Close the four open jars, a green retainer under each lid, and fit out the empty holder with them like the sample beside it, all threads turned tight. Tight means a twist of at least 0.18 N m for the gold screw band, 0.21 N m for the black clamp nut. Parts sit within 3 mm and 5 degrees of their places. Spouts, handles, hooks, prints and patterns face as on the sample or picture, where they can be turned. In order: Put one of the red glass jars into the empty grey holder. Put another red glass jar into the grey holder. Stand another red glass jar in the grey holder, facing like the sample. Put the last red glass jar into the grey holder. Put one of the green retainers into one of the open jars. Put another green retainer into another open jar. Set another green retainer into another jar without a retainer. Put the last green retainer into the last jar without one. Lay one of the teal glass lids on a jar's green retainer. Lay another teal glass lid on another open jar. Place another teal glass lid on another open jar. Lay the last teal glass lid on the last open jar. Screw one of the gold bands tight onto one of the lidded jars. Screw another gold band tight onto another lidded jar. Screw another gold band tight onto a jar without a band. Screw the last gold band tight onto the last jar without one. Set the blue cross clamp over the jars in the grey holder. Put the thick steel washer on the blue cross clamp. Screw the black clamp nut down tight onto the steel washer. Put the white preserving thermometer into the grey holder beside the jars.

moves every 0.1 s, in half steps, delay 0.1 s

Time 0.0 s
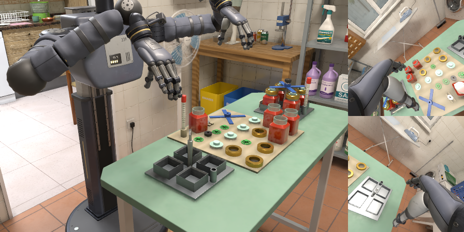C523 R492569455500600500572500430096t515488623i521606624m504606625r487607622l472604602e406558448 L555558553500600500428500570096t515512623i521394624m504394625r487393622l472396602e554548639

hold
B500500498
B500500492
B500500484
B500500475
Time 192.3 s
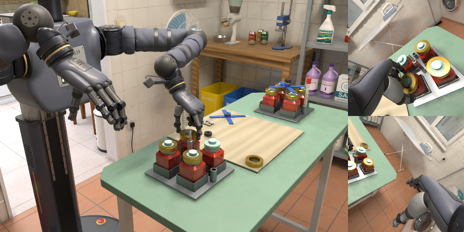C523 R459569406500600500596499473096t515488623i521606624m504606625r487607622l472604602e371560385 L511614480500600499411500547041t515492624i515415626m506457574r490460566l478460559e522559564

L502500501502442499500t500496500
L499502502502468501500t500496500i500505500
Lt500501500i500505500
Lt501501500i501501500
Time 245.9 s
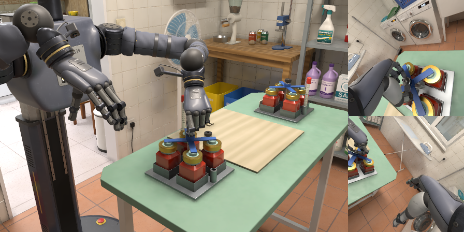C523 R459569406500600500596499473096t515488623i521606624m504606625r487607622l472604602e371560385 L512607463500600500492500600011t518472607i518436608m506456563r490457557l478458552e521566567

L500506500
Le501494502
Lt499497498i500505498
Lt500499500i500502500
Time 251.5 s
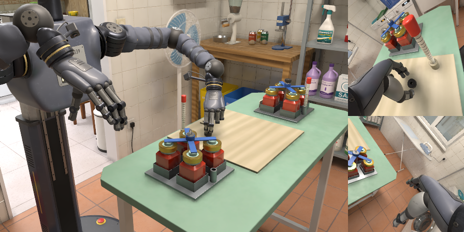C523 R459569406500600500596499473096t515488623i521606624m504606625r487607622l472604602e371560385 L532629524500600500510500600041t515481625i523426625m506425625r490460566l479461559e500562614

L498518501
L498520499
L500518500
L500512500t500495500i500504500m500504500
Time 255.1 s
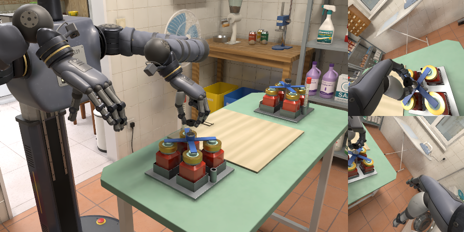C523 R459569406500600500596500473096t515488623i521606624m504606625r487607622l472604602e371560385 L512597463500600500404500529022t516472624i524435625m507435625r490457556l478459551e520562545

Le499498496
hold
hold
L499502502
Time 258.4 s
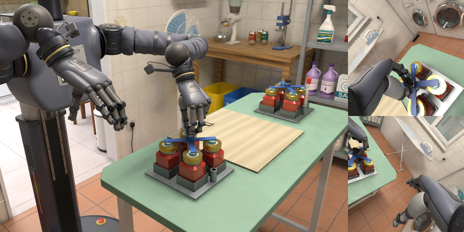C523 R459569406500600500596499473096t515488623i521606624m504606625r487607622l472604602e371560385 L512602463500600501460500592022t517472624i524435625m506435625r490457556l478459551e521562564

L502502499499588502500
L502502499498588499500
L502502499498590499500
L502502499500594500500e500512440
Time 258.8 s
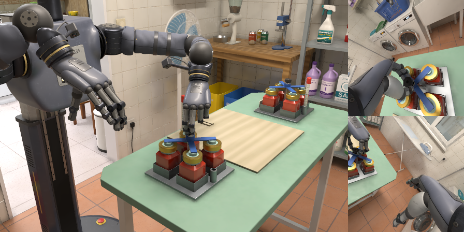C523 R459569406500600500596499473096t515488623i521606624m504606625r487607622l472604602e371560385 L512602463500600500525500597022t517472624i524435625m506436625r490457556l478459551e521563565

L501502498502600501500t498483495m500507498
L501502498500602500500
L501502498500602500500e490490404
L501502498501602498500e485478400
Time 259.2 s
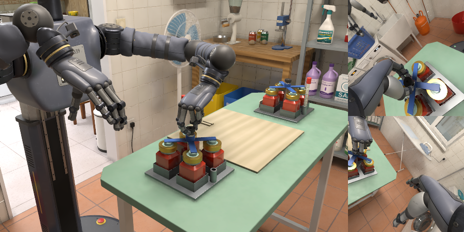C523 R459569406500600499596499473096t515488623i521606624m504606625r487607622l472604602e371560385 L512602463500600499583501556022t517472624i524435626m507435625r490457556l478459551e521565550

L501502498502592499500t499490498i499506499m500504499
L501502498502572499500t500499500i500501500m500501500
L500502500502548499500t500502500i500499500m500499500
L502502501502524499500t500503500i500498500m500497500
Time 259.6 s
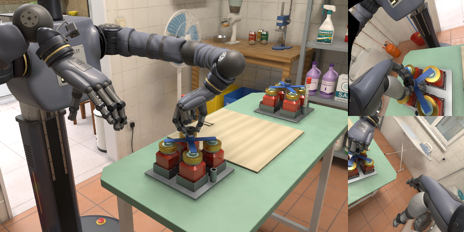C523 R459569406500600500596499473096t515488623i521606624m504606625r487607622l472604602e371560385 L512602463499600499600501493023t518473625i524434626m507435626r490457556l478459551e517562532

Lt499503500i500496500m500496500
Lt499505500i500495500m500494500r500501502l500501501
L499500502501490498500t498504500r500502504l500501503e505494512
L499500502500468500500r500503505l501502506
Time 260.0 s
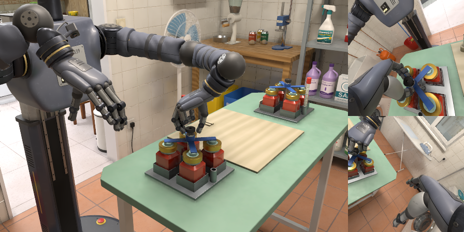C523 R459569406500600500596499473096t515488623i521606624m504606625r487607622l472604602e371560385 L512602463499600500599501483031t517476625i524430626m507430626r490457556l478459551e516561529

L499498502500442500500r500501506
L501498502500416500500t499500500
L501500502500400500500r500499503l500500502e520508597
L499500502500394500500r500500502l500500502
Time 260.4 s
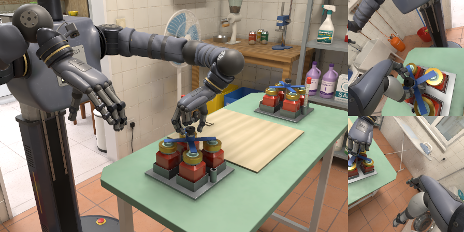C523 R459569406500600500596499473096t515488623i521606624m504606625r487607622l472604602e371560385 L512602463500600500597500524036t516479625i524427626m507427626r490459563l479461557e519563540

L498500501498394499500r500500502
L498498499498398499500l500500502e504484587
L500498500498404499500r500501501
L500498500498408499500r500501501
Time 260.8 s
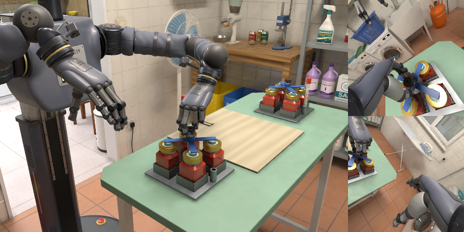C523 R459569406500600500596500473096t515488623i521606624m504606625r487607622l472604602e371560385 L512602463500600501552499585036t515479625i524427626m507427626r490459565l478461559e522562560

L498500499499412502500
L498498499499414502500e500494508
L498500499500414500500
L500500500500410500500
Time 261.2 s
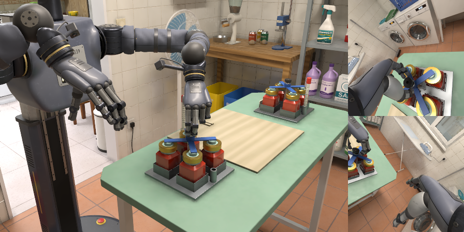C523 R459569406500600500596499473096t515488623i521606624m504606625r487607622l472604602e371560385 L512602463500600500488500599036t515479625i524427626m507427626r490460566l478461560e522558566

L500500500500402500500
L501498498500396500500
L501498498500392500500e495496407
L501500498501398498500t500494500i500508500m500506500
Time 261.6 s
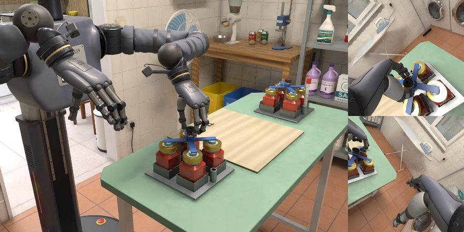C523 R459569406500600500596500473096t515488623i521606624m504606625r487607622l472604602e371560385 L512602463499600500426500567036t515479625i524427626m507427626r490460566l478461560e522558556

L500500500502418499500e489488422
L499500502502444501500t500494500i500508500m500506500e489474443
L499498502502472499500t500500499i500508499m500506499
Li500508499m500506499
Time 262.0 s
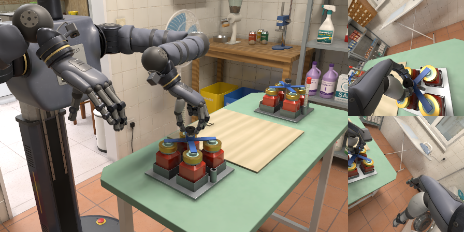C523 R459569406500600500596500473096t515488623i521606624m504606625r487607622l472604602e371560385 L511602463500600499400500510025t515475625i524435626m507433626r490460566l478461560e520555539

Lt500494499i499504499m499503499
Lt501486497i498505498m499504498r500499498l501500498
L498500501499506502500t502479495i498507497m499506497r500500497
L499500502499526502500i498509497m500507497r500500497l501500497
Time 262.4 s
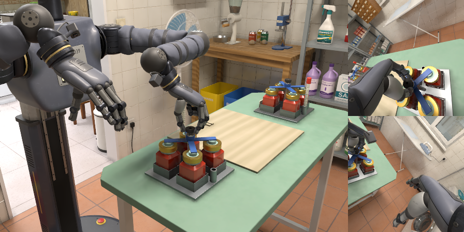C523 R459569406500600500596500473096t515488623i521606624m504606625r487607622l472604602e371560385 L512602463501600500400501509023t515474624i524437626m506435625r490460565l478461559e519555539

L501500502500552500500i498510497m500508497r500500497
L501500502500578500500t501483495r500500497l501500497e514490575
L501500502500598500500t500482495r500500497
L501500502500606500500t499482495r500500497l500500498
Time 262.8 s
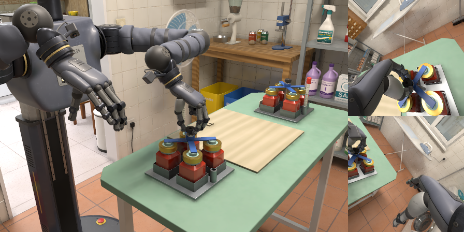C523 R459569406500600500596499473096t515488623i521606624m504606625r487607622l472604602e371560385 L511602463500600500414500552021t517473624i524437626m506435625r490460561l479461556e522554553

L501500502500604500500r500500497l500500498e502502582
L503500503498596499500e500490558
L504500501498588501500t498483495r500499498l500499498
L504500501498584501500
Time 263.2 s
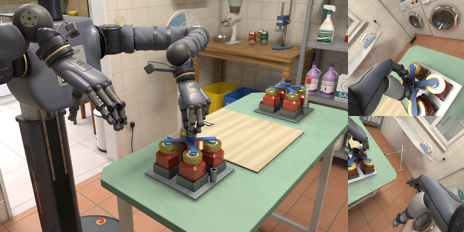C523 R459569406501600500596499473096t515488623i521606624m504606625r487607622l472604602e370560385 L511602463500600501472499596022t517473624i524437626m506435625r491460558l479461553e522553566

L506500502498584499500
L506500502500584500500r499499499l500499499
L506500500500584500500e502514463
L506500500499588502500
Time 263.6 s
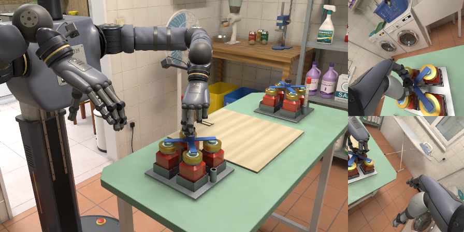C523 R459569406501600500596499473096t515488623i521606624m504606625r487607622l472604602e370560385 L511602463500600500527499596022t516473624i524437626m506435625r490459557l479459552e522556565

L506500500499594502500t497483495r500498499l500499499
L507500498500602500500e495508415
L505500497500606500500
L505500497500606500500t498485496m500507497
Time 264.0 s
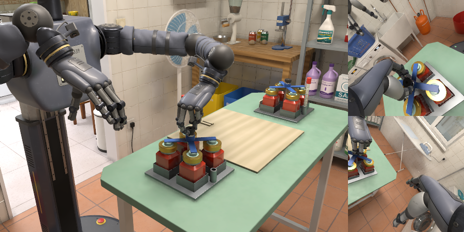C523 R459569406501600499596499473096t515488623i521606624m504606625r487607622l472604602e371560385 L511602464500600500588500548022t516472624i524436626m506434625r490457556l478458551e521559546

L504500495500590500500t499493499i499505499m500504499
L504500495500570500500t500501500i500499500m500501500e480488432
L503500497500542500500t500502500i500499500m500499500
Lt499503500i500498500m500497500
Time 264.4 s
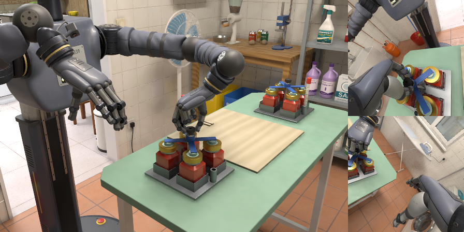C523 R459569406500600499596499473096t515488623i521606624m504606625r487607622l472604602e371560385 L512602463500600500600500494023t517473625i524435626m506434626r490457556l478458551e518558533

L501500498502504501500t499504500i499498500m500496500
Lt499505500i499493499m500494500r500502503l501502502
L500500500500484500500t499503500m500497500r500503504l501503503
L500500500500462500500i500496499r500502506l500501504
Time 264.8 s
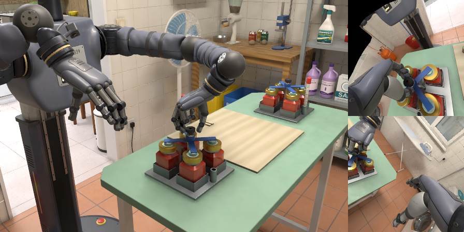C523 R459569406500600500596499473096t515488623i521606624m504606625r487607622l472604602e371560385 L512602463499600500599501486032t516477624i524430626m506429626r490457556l478459551e517558530

L499500502500434500500i500500499l500501503
L499500502500410500500i500501500e521504587
L501500502498398499500r500500502l500499503
L499500502498394499500r500500502l500499503e512492603
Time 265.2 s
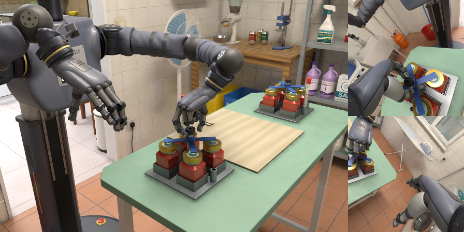C523 R459569406500600500596500473096t515488623i521606624m504606625r487607622l472604602e371560385 L512602463500600501595500532036t515478624i524427625m506428626r490460562l478461555e520559543

L498498501498398499500r500500502
L498498499500404500500r500500502
L498498499498410501500r500500502
L498500499498416501500l501501501e498466537
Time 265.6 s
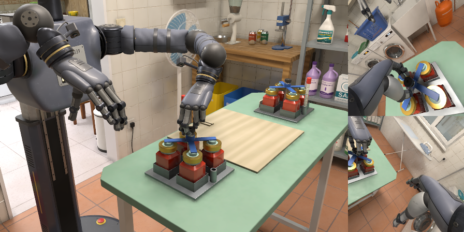C523 R459569406500600500596499473096t515488623i521606624m504606625r487607622l472604602e371560385 L512602463501600501546499589036t515478624i524427625m506428626r490460564l478460558e522556561

L498498499499420502500
L498498499500420500500e499484502
L500500500500418500500
L500500500500416500500
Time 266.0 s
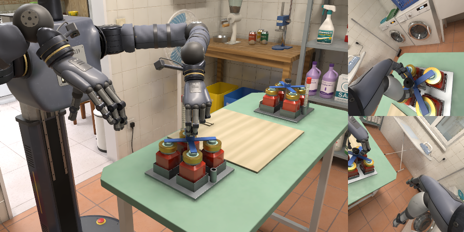C523 R459569406500600500596499473096t515488623i521606624m504606625r487607622l472604602e371560385 L511602463500600500487500599036t515478625i524427625m506428626r490460566l479461559e522551566

L501500498500406500500
L501500498500398500500
L501500498500394500500e496492412
L499500498501398498500t500495500i500505500m500506500
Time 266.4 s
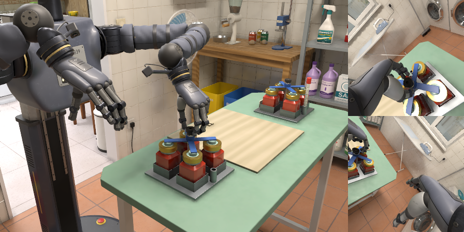C523 R459569406500600500596499473096t515488623i521606624m504606625r487607622l472604602e371560385 L512602463499600500427500568036t515478625i524427625m506428626r490460566l479461559e522550557

L500500500502416499500
L499500502502440501500t500495500i500505500m500506500
L499500502502470501500t499500500i500505500m500506500
Li500505500m500506500
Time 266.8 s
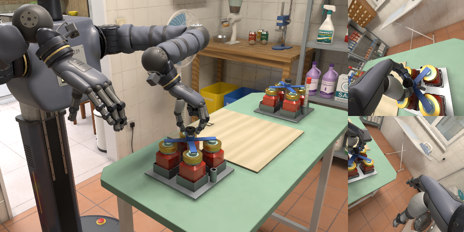C523 R459569406500600500596499473096t515488623i521606624m504606625r487607622l472604602e371560385 L511602463500600499401500513027t515475625i524432626m506433626r490460566l479461559e520550540

Li500506500m500501499
L498500499500500500500t500497500i500501500m500503499
Lt501490498i499503499m500505498r500500499
Lt502484496i499506498m500509497r500500497l500500497
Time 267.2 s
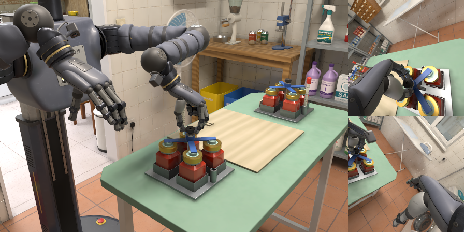C523 R459569406500600500596500473096t515488623i521606624m504606625r487607622l472604602e371560385 L512602463500600500400500509025t515476625i524436626m506435626r490460566l479461559e519550539

Lt501486497
Lt501488497r500500497l501500497
L500500500500514500500r500500497l501499498
L500500500500536500500l501499498e507494533
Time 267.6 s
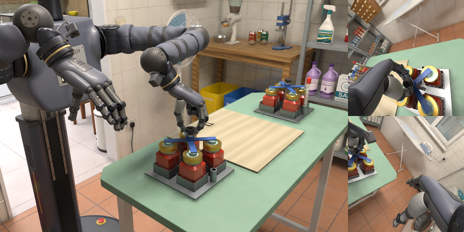C523 R459569406500600500596500473096t515488623i521606624m504606625r487607622l472604602e371560385 L512602463500600500401500510023t515474624i524436626m507435626r490460562l479461556e520550540

L499500502500562500500r500500497l500500498
L499500502500588500500m499508497l500500498e511494584
L500500500500602500500r500499497l500500498
L499500502500606500500t500486496i499506498l500499498
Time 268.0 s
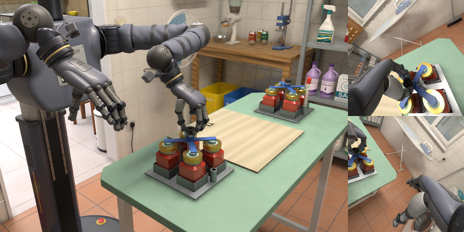C523 R459569406500600500596500473096t515488623i521606624m504606625r487607622l472604602e371560385 L512602463500600500414500551023t516474624i524436626m507436626r490460560l479460554e521549551

L499500502499600502500t500484496i499507498m500508497e499500570
L499500502499588502500t499483495i499508497m500509496r499499498l500499499
L500500500499582502500m500510496l500499499e498498529
L500500500499580502500
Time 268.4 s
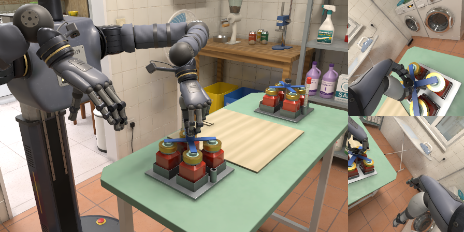C523 R459569406500600500596499473096t515488623i521606624m504606625r487607622l472604602e371560385 L511602463500600501471500596022t516473624i524436625m506436626r490459557l479459552e522549565

L502500501498578499500r500498499
L502500501498580499500e502546480
L502500501500588500500e501560459
L502500501500596500500
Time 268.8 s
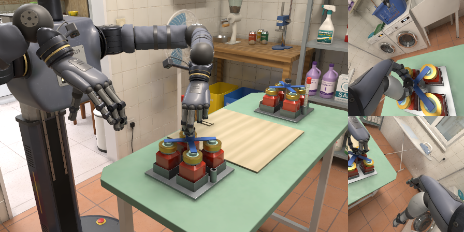C523 R459569406500600500596499473096t515488623i521606624m504606625r487607622l472604602e371560385 L511602463500600500529500596022t516473624i524436625m506437626r490457556l478458551e522554565

L502500501500602500500
L502500501500604500500t498487497i499506499m500507498
L502500501502586501500t499496499i499502499m500502499e491498416
L502500499502562499500t500501500i500499500m500499500
